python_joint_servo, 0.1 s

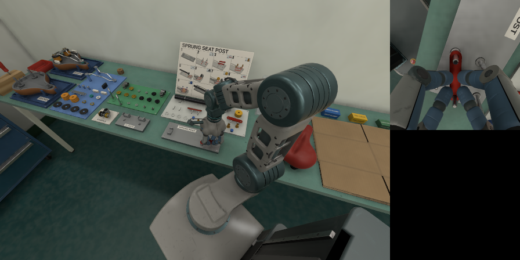R joints 100 -87 -3 138 0 44 69, 275 -218 834, 0 0 -100, 14 -99 0, 15, tips 0 -17 158, 18 0 158, 0 17 158, -18 0 158. Torso joints 500. Camera -3 115 1465, 47 -39 -79, -64 -77 0
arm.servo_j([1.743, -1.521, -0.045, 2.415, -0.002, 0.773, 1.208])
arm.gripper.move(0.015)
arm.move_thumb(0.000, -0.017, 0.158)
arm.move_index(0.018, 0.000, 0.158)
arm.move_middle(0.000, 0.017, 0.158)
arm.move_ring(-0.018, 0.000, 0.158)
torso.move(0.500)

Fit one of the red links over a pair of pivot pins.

arm.servo_j([1.737, -1.514, -0.006, 2.439, -0.001, 0.707, 1.208])
arm.gripper.move(0.000)
arm.move_thumb(0.000, -0.003, 0.151)
arm.move_index(-0.002, 0.000, 0.147)
arm.move_middle(0.000, -0.003, 0.147)
arm.move_ring(0.001, 0.000, 0.147)
